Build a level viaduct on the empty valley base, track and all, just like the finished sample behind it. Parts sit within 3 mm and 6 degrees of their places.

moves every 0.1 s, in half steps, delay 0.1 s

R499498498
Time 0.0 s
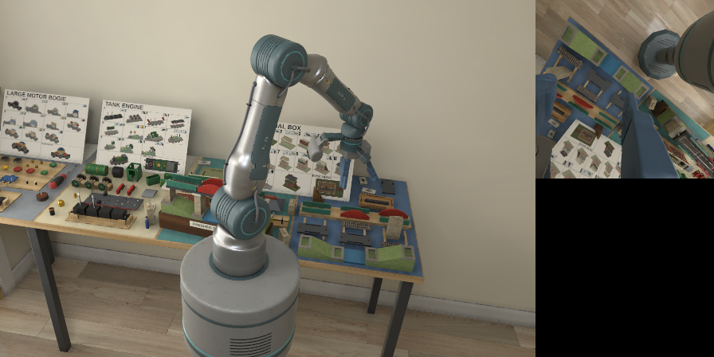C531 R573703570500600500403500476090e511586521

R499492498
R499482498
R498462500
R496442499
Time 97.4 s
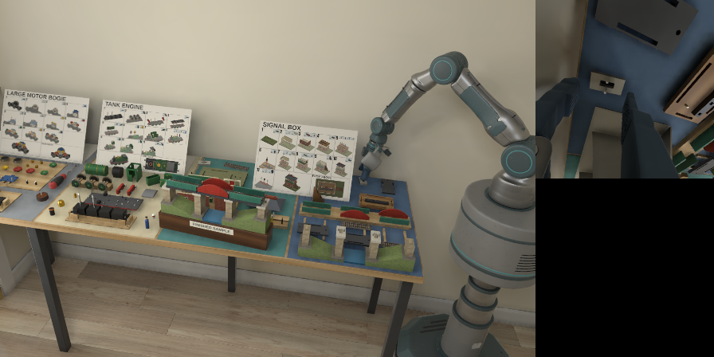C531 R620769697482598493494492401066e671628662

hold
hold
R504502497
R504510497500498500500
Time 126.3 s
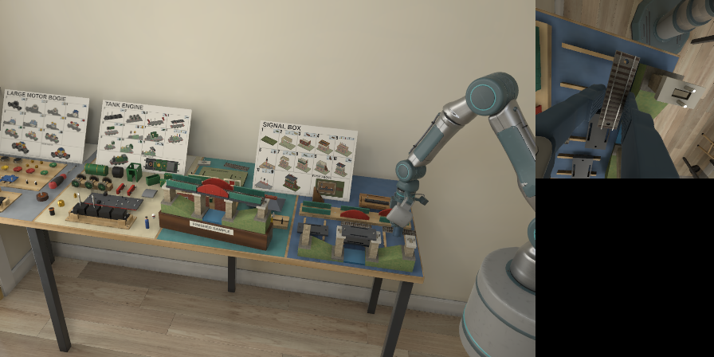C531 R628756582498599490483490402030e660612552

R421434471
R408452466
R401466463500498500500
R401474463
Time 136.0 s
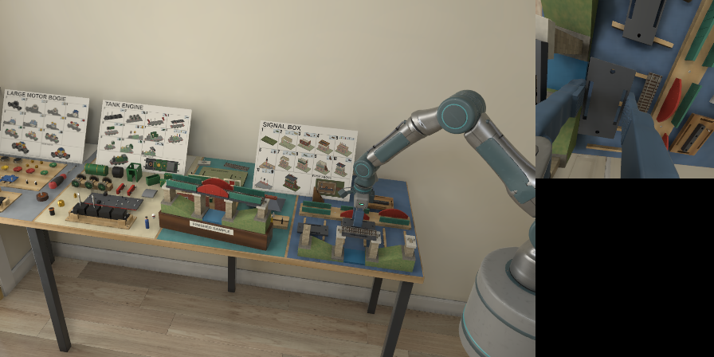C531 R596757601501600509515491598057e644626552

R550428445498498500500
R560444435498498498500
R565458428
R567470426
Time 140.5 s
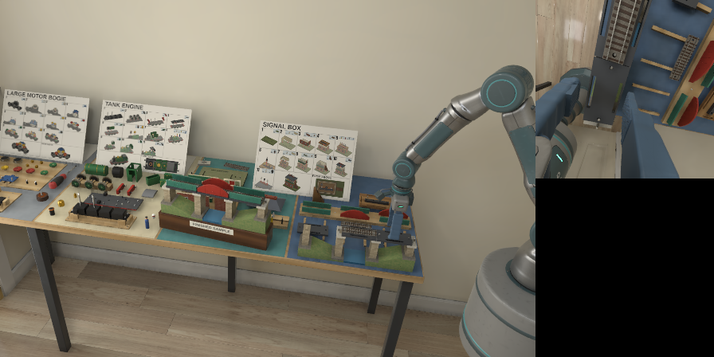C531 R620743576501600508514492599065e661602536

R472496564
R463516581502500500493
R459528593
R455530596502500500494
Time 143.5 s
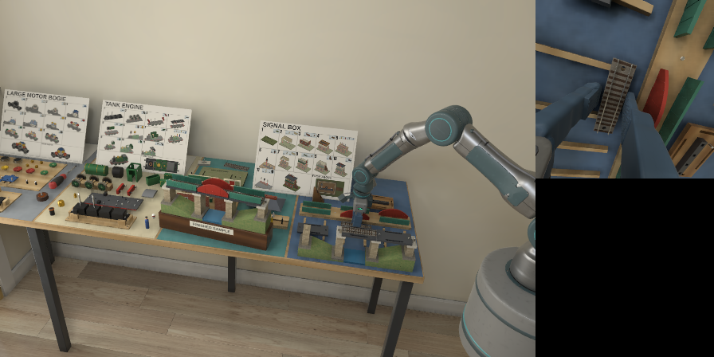C531 R600777621502599510515489598038e643642566

hold
R503498497
hold
hold
hold
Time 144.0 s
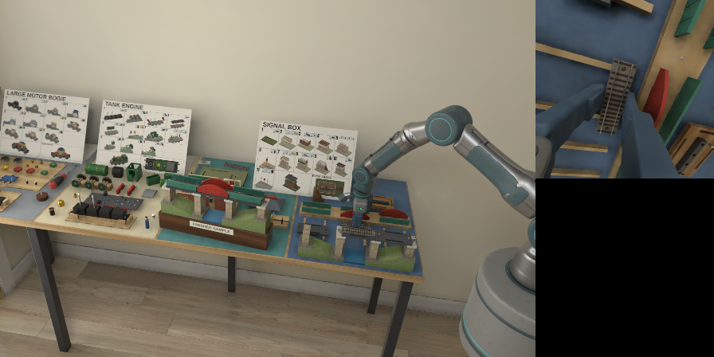C531 R600777621502599510515489598030e643642566

R502486500
R502472498500498500500
R503448495500494500500
R506430489500486498500
R510416476497466496500
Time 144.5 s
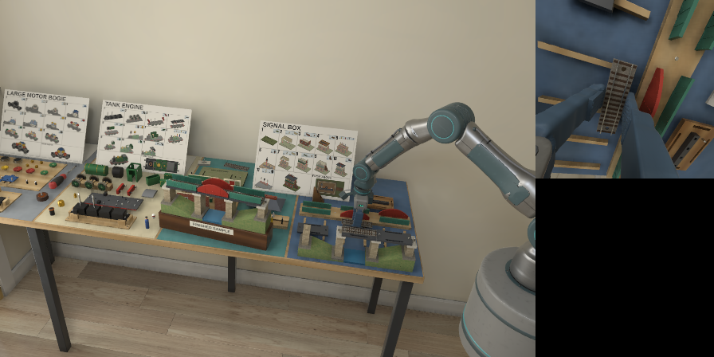C531 R600772620502599511513489599030e644639564

R514414463495444495500
R519428454494430494500
R520446449492424494500
R522464449491422494500
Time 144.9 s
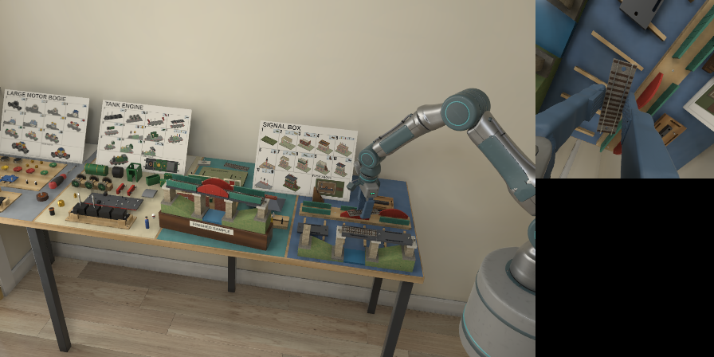C531 R603755613501600509476492597030e649625557

R521472448491420495500
R521478448493420496500
R520480447494420498500
R520482448493422498500
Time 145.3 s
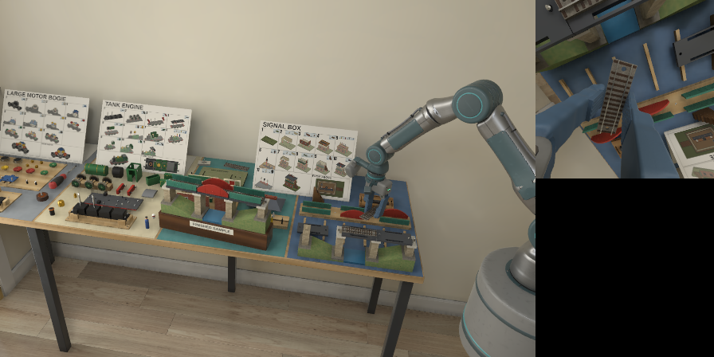C531 R607749603501600505426498567030e653617552

R521484449493422500500
R522484449493420499500
R522482449494420500500
R520482448494420501500
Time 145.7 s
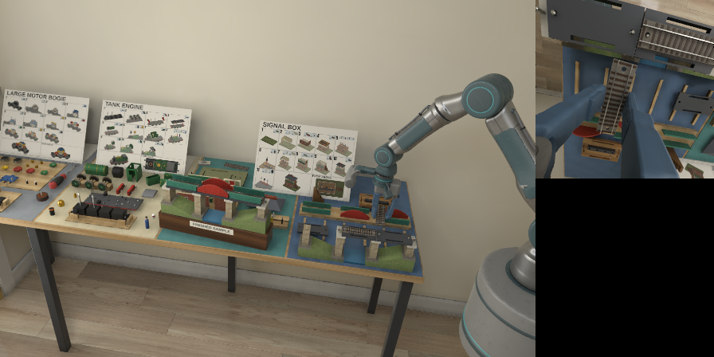C531 R611746592500600501401500515030e656611547

R520484448494420502500
R519484448494422503500
R522484448493422504500
R521484448494420504500
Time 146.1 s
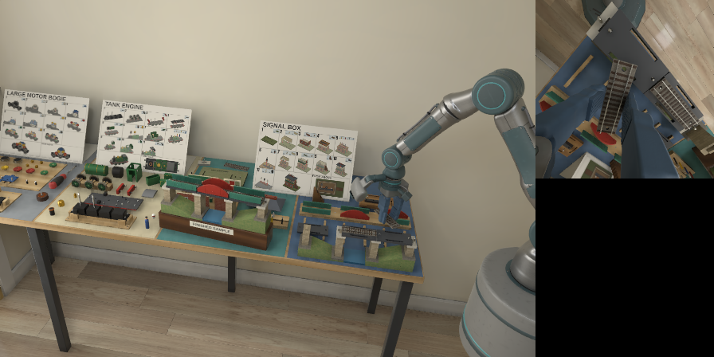C531 R614743581500600498410498457030e659605541

R521484449495420504500
R520484449495420506500
R519488449492424507500
R519508455494434506500
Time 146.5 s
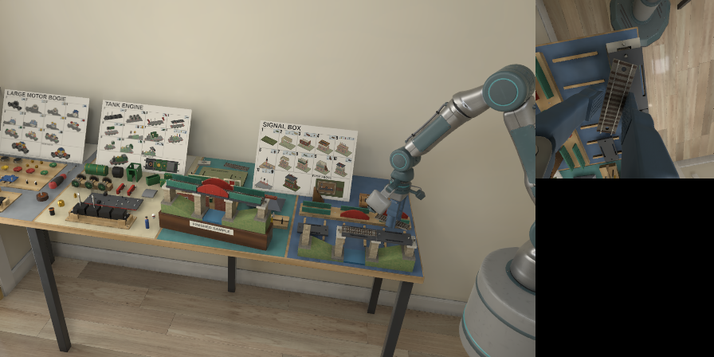C531 R618740570499600494449494414030e663601536

R515526466495448504500
R509526482499470503500
R504518493
R504510497
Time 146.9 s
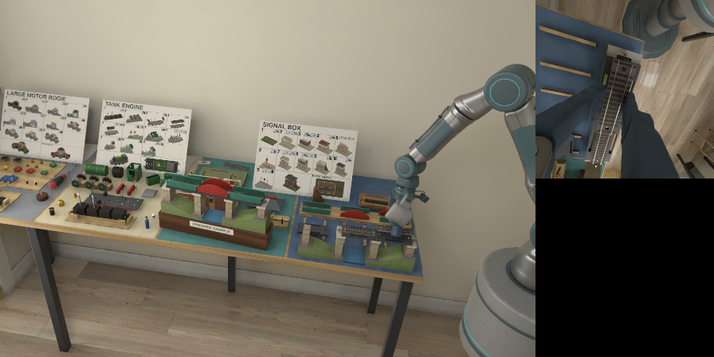C531 R621744563498599490485490402030e662601535

R504506497
R502502498
hold
R502498500
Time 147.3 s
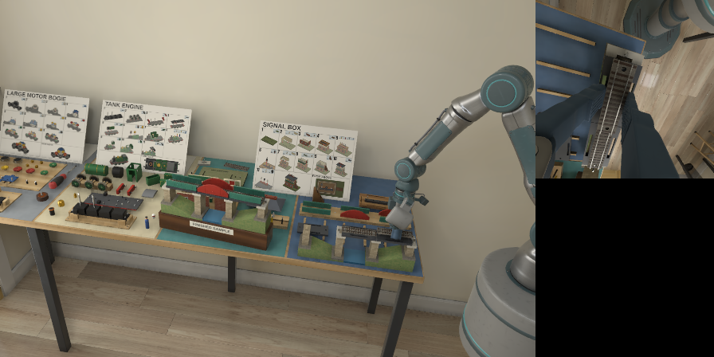C531 R621746563498600490485490402030e661602536

R502498500
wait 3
R504500499498500500500
R504504499
R504508499
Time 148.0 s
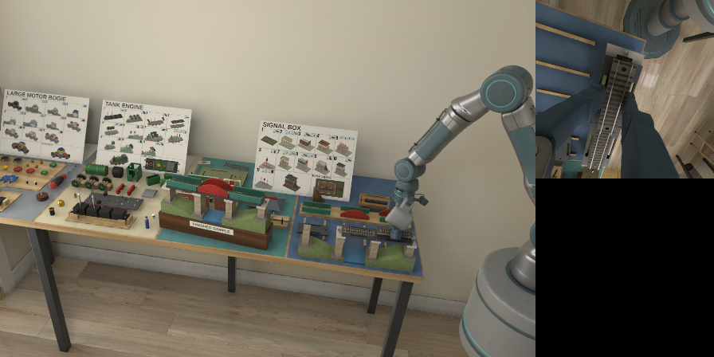C531 R621747563498599490485490402030e661602536

R502506498
R504502497
R504500497
hold
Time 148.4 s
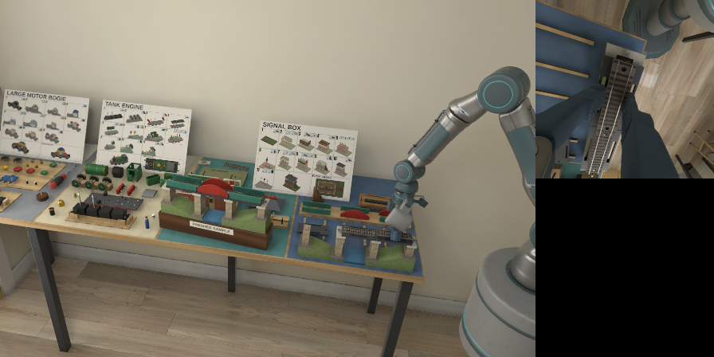C531 R621748563498599489485489402030e660603537

hold
R502498500504500499500
R502496500508500498510
R502496498506500501505
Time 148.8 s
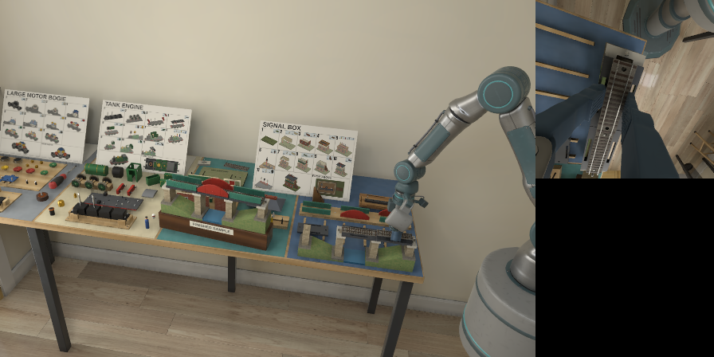C531 R621748563498600490485490402030e660603537

hold
hold
hold
hold
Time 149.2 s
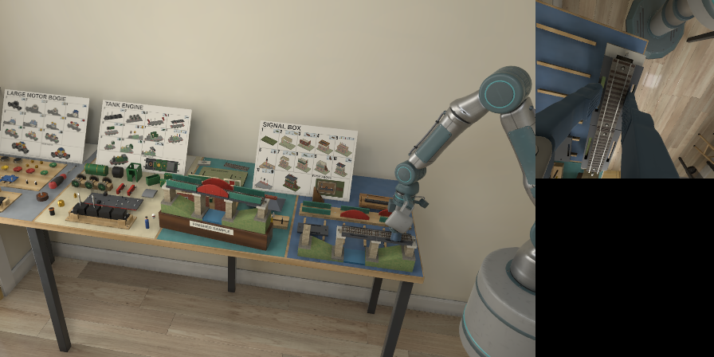C531 R621748563498600493485493401036e660602536

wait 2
R504488497
R502476498
R500464502
R498460511502500500497
